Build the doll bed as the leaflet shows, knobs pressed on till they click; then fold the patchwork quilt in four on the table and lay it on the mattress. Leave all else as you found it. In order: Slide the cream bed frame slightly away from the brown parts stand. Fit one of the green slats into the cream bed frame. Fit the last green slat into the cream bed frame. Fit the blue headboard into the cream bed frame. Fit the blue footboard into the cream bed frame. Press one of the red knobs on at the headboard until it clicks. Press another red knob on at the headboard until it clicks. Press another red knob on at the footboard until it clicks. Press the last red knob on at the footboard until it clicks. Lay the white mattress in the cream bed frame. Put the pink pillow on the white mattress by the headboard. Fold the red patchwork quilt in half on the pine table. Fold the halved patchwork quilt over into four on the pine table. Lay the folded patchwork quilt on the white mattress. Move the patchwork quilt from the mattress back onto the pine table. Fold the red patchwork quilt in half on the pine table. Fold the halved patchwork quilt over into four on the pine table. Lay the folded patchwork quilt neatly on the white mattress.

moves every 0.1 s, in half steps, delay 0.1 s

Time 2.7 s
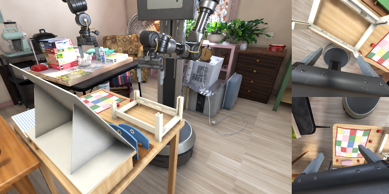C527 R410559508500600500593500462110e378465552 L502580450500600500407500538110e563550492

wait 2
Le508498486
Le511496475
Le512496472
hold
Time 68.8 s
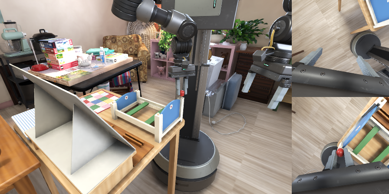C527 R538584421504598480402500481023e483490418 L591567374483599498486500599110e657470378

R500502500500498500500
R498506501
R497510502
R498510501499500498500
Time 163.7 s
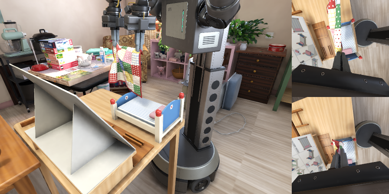C527 R461533457494600494562508578003e460448522 L491533421491599508592505539003e532450367

R398466532501502509500 L430468543498464508500
R392480533499500510500 L422480541497468511500
R387490534497500511500 L414490539495472512500
R385496533496502514500 L405496535494476510500
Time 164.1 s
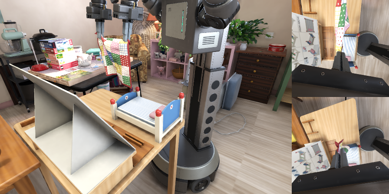C527 R439524464489599494563512577003e460445528 L475524430482598503576512564003e523444379

R385496533495502515500 L400498531493478511500
R384496531495502515500 L398498527493484511500e445498576
R383500527494502513500 L396500524491488512500e449502579
R383508522493502516500 L396508520490494511500e449512579
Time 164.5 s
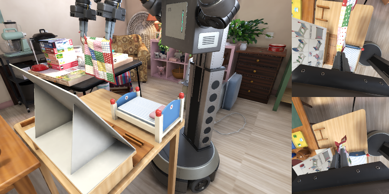C527 R417523469482598490562519576003e456447533 L455523437475597496564519574003e511444394

R383518518491502517500 L396520512489498509500e447524575
R385534514491502517500 L396534505487500510500e448534570
R389550509493502516500 L400550499487500510500e446544566
R401566500493502516500 L410566488488500507500
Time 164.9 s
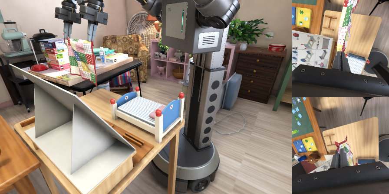C527 R394526472474595484560529574003e451454533 L433526441469594489560528575003e500448409

R412574489492504514500 L420576478490500506500
R431590480493502511500e472592472 L440590468491500505500
R446596476494502510500 L456596465
R465586479 L473586470497500502500
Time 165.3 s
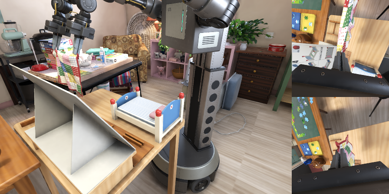C527 R378538471468592479558537572003e446469528 L417538439465592484559535573003e491460417

R478562485 L486564476
R488534495 L498536485
L504514491
R498502504
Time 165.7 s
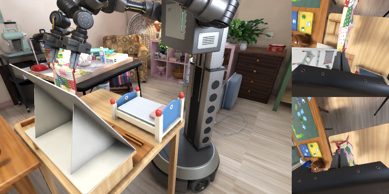C527 R372554466465591477557540572003e444481523 L412554435463592483558536573003e487470416

hold
hold
hold
hold
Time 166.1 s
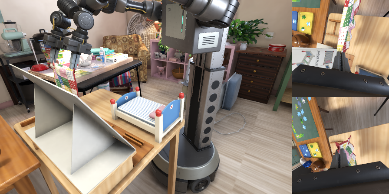C527 R372554467465591477557540571003e444481523 L412554435463591483558537573003e487470416

hold
hold
hold
hold
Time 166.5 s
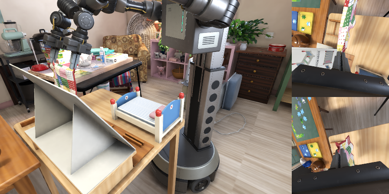C527 R372554467465591477557540571003e444481523 L412554435463591483558537573003e487470416

hold
hold
hold
hold
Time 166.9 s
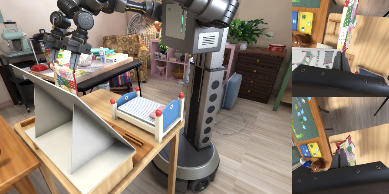C527 R372554466465591477557540571003e444481523 L412554435463591483558537573003e487470416

hold
hold
hold
hold
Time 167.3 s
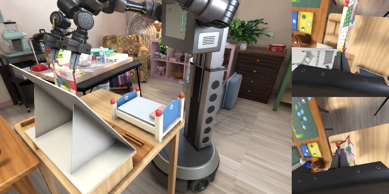C527 R372554466465591477557540571003e444481523 L412554435463591483558537573003e487470416

hold
hold
hold
hold
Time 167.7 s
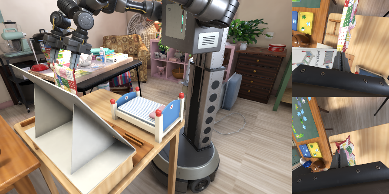C527 R372554466465591477557540571003e444481523 L412554435463591483558537573003e487470416

hold
hold
hold
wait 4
R502530508 L510532497
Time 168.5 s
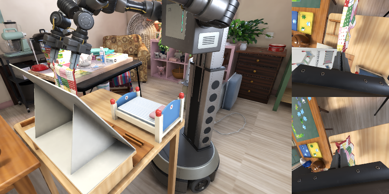C527 R372554466465591477557540571003e444481523 L412554435463591483558537573003e487470416

R510560513503502501500 L518562503500500496500e492528498
R524584525505502497500 L532586516503500494500
R536588537509502495500 L547588528505500493500
R548586551512502493500 L558588540507500491500
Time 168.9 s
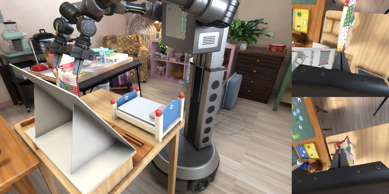C527 R375563469466592478558538572003e442485526 L414563437464592485559535573003e486475416

R553580559514502492500 L562580547508500490500
R554578564513502490500 L563578551509500488500
R552578565513500490500 L560578555509500488500e490546511
R550580566514500492500 L558580556509502488500e490548515
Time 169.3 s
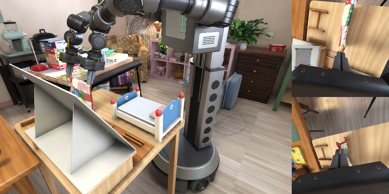C527 R385580479472595486560529574003e439490535 L425579447469595491560527575003e484484415

R549578568514502492500 L558580559509502488500e491552517
R551578567514502492500 L559580558510500489500e493558516
R552576565513502490500 L558578559510500489500
R552580565515500489500 L559580558511502487500
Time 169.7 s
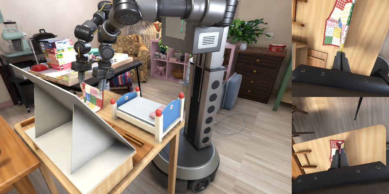C527 R395595492478597494562519576003e437496542 L435595460475597498562517577003e482494418

R550578566516500491500e497556527 L558578559511502487500
R553576566516500491500e500566535 L558578559510500489500
R553572566514502492500e500556528 L559576558510500489500
R540558553512502493500 L548560546508502490500
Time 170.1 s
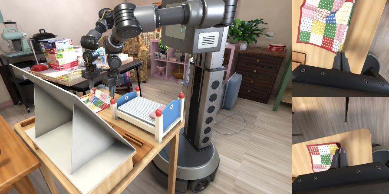C527 R405610505485599503562507578003e436506549 L446610472482598507562506578003e481507423

R526536536 L533538529
R516520519505500497500 L521522513502502496500
R505508509503500501500
hold
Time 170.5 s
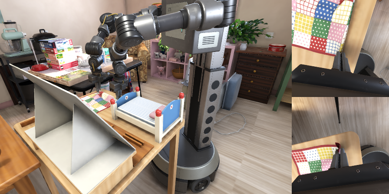C527 R412619513489599508563501578003e436512552 L452618480486598511563501578003e482515426

hold
R498500501501500502527 L507502496499500498527
hold
hold
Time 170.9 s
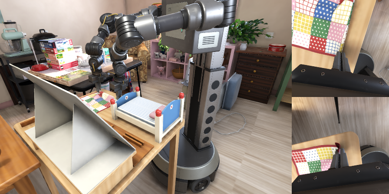C527 R412619513490599508563500578005e437512552 L452619480486598512563500578003e482515425

L502502499
hold
hold
R502496499 L500496500
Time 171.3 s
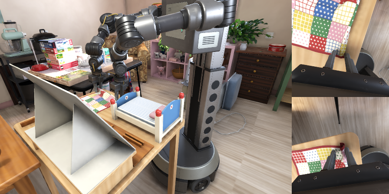C527 R412619513489599509563500578030e437512552 L453619480487598511563500578030e482515425

R502474499 L500474500
R498450497 L496450498
R486438480 L482440485
R472444461 L465444467
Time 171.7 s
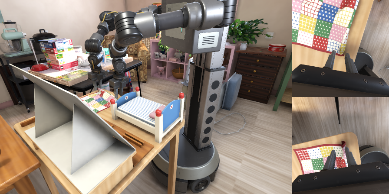C527 R411613513489599508563500578030e436508553 L452613479487598511563500578030e481512424

R458460441 L446460451e498464480
R452478433 L437478444e500476484
R460488444 L449488456
R474492464 L465492472
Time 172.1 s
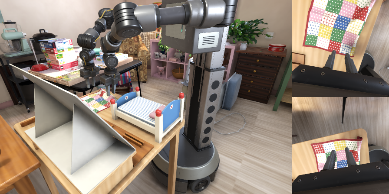C527 R403605501489599509563500578030e437505542 L441605470487599511563499578030e481505420

R489496485 L486496488
hold
hold
hold
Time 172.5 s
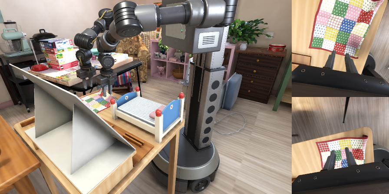C527 R401605498489599509563500578030e438505536 L439605467487598511563499578030e482504419

R506534515500502500500 L491534505500502500500
R513566530500504500500 L484568509500504500500
R512582532 L487582510
R503566517500502500500 L491566508498502501500
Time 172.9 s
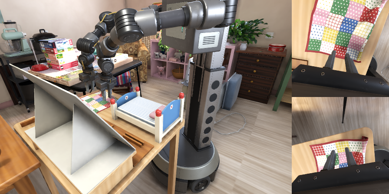C527 R402613502489599509564500577030e438510538 L437613468487599512564499577030e481510422

R503544505 L498544501
R503524498 L502524499
R502510499 L501508497
L501504502
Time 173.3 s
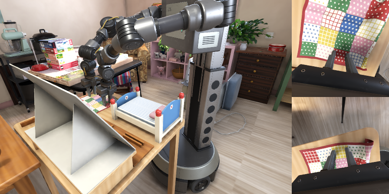C527 R403622503489599509565500576030e440517537 L436621469487599511565500576030e482518426

hold
hold
R499504503500500500490 L502504499502500499490
R499504503500500500490 L502504499500500500490
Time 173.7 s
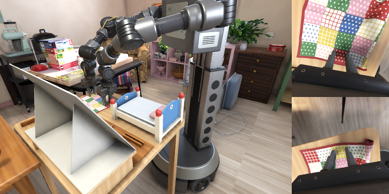C527 R403622503489599509564500576030e440517537 L436621469487599511565500576030e482518426

R499504503500500500490 L502504499500500500490
R498504501500500500490 L502504499500500500490
R498504501500500500490 L499504498500500500490e498498504
R500504500500500500491 L499504498500500500490e497494506
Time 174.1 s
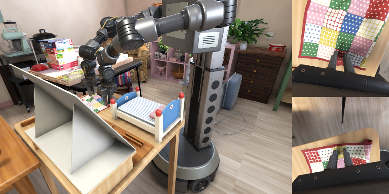C527 R403622503489599509565500576012e440517537 L436621469487598511565500576012e482518425

R500504500500500500495 L500504500500500500495e499498503
R500500500500500500495 L500500500
R500476500 L500476500
R502452499 L498452501
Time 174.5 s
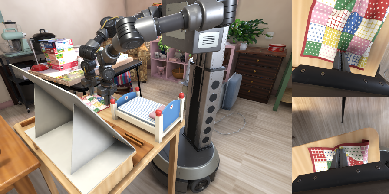C527 R403621503489599509564500576002e439517538 L436621469487598511565500576002e482517426

R502456499e491460505 L498456501
R503480501e496478498
Re499494494
hold
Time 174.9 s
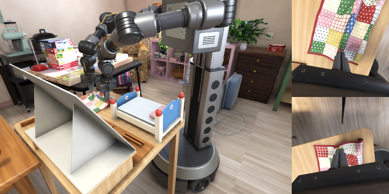C527 R403615503489599509565500576002e438511539 L436614469486598511565500576002e481512424

hold
hold
hold
R495476491 L496476493
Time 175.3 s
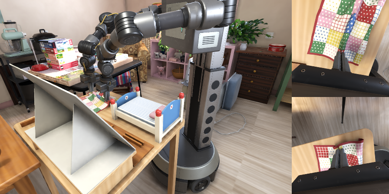C527 R403615503489599509565500576002e438511539 L436615469486598511565500576002e481512424

R488456484 L493456488
R484442477 L490442483
R485444479 L493444481
R480444470500498500500 L487442478500498500500e499456482
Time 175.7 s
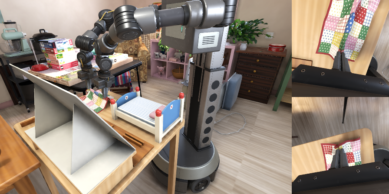C527 R400606500489599509564500576002e438507537 L435606466486598511565500576002e481507421

R474446464 L484446472e501458481
R472448461 L482448469e504458484
R471444459 L483446466
R471438459500498500500 L483438466499498498500
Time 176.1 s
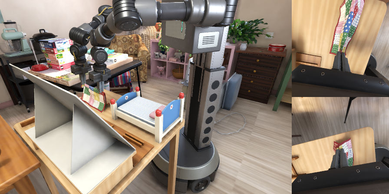C527 R396597494489599508564500577002e440501530 L432596461486598511564500577002e482498417

R472432461 L483432471
R483452475 L490454483
R495482491 L498482492500500500500
L500500500
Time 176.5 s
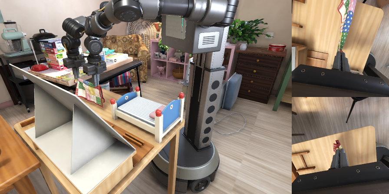C527 R391584486489599508563500577002e444498518 L429584455487599511563500578002e483490414

hold
hold
hold
L503500498
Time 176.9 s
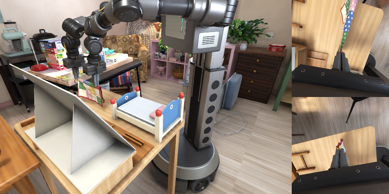C527 R391585486489599508563500577002e445498518 L429584456487599511563500578002e483490414

hold
hold
hold
hold
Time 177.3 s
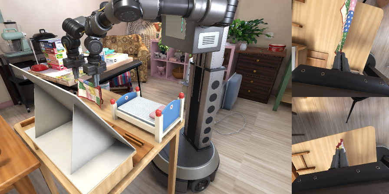C527 R391585486489599508563500578002e444498518 L429585455487599511563500578002e483490414

hold
hold
hold
hold
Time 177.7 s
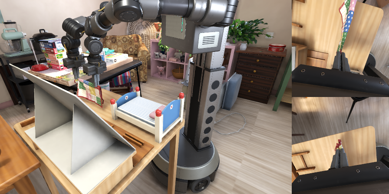C527 R391585486489599508563500578002e444498518 L429585455487599511563500578002e483490414

hold
hold
hold
hold
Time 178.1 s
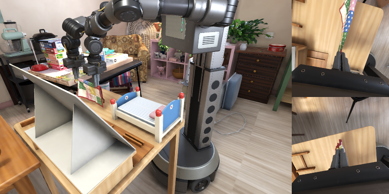C527 R391585486489599508563500577002e444498518 L429585455487599511563500578002e483490414

hold
hold
hold
hold
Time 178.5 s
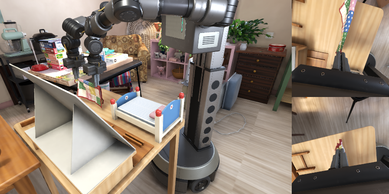C527 R391585486489599508563500577002e444498518 L429585455487599511563500578002e483490414

hold
hold
hold
hold
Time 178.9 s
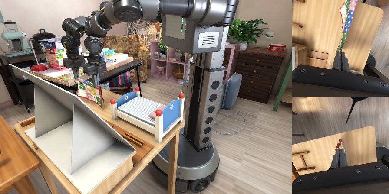C527 R391585486489599508563500577002e444498518 L429585455487599511563500578002e483490414

hold
hold
hold
hold
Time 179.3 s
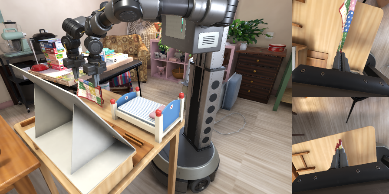C527 R391585486489599508563500578002e444498518 L429585455487599511563500578002e483490414

hold
hold
R503520505 L505520504
R509540511 L511538510
R518548522 L519546521
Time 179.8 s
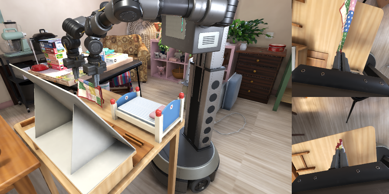C527 R391586486489599508563500578002e444498518 L429586456487599511563500578002e483491414

R523538531 L524536530
R529524538 L532526539e496510514
R533516541 L533516541
R523506528 L522508526
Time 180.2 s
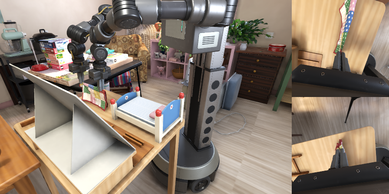C527 R396594492489599509563500578002e440500528 L434594461487599511563500578002e482496416

hold
L502500499
R501500497502500499500
hold
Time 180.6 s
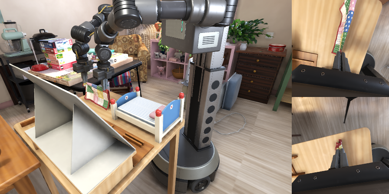C527 R398595496489599508563501578002e439499534 L436595465487599511563500578002e482496417

hold
hold
hold
hold
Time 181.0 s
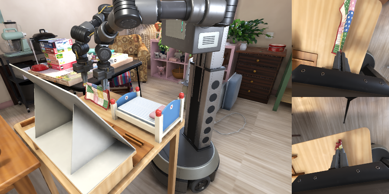C527 R399595496489599509563500578002e439499534 L437595465487599511563500578002e482496417

hold
R511518515 L513518514
R522538529 L523538528
R534554543 L537556543
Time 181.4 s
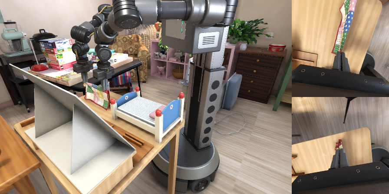C527 R399596496489599509563500578002e438500535 L437596465487599511563500578002e482497417

R538558549 L538558549
R544564555 L546564554
R547564556 L547564553
R544560551 L545560550
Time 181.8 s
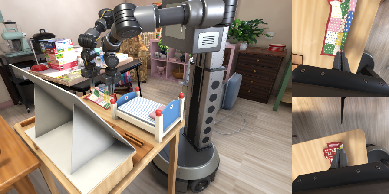C527 R407608506489599509563500578002e437506546 L445608475487599511563500578002e481507423

R535552544e499524538 L537552543e506554526
R526540533 L526538533e507546517
R519526524 L520526523e505532513
R509512511 L509512511e502512508
